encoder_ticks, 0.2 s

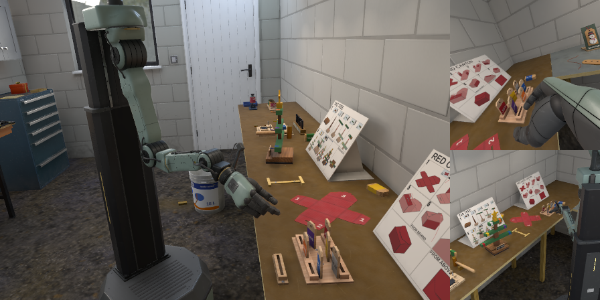R joints -3 8 96 -1 -42 68, 741 77 99, 57 58 -58, 71 -71 -1, 28, tips 19 24 149, 20 89 150, 8 52 90, -13 49 80. Torso joints 634. Base. Camera 1334 -640 601, -71 63 -32, 68 73 -6
2014,2141,3138,2042,1573,2825,28,19,24,149,20,89,150,8,52,90,-13,49,80,634,0,0,2048

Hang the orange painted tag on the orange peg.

2067,2204,3019,2134,1637,2726,28,19,23,149,19,89,150,8,52,90,-13,49,80,634,0,0,2048
